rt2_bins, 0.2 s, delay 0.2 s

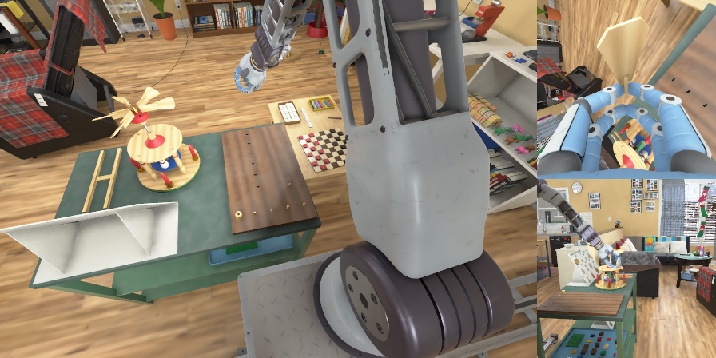R 967 100 256, 57 29 -77, -65 -41 -64, 0, tips 18 -8 145, 18 8 145, -18 4 146, -18 -6 146. Base. Camera 230 174 703, 55 -13 -82, -22 -98 0

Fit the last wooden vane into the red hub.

0 124 138 149 95 114 181 255 128 128 128 128 128 128 128 128 128 128 128 128 128 128 128
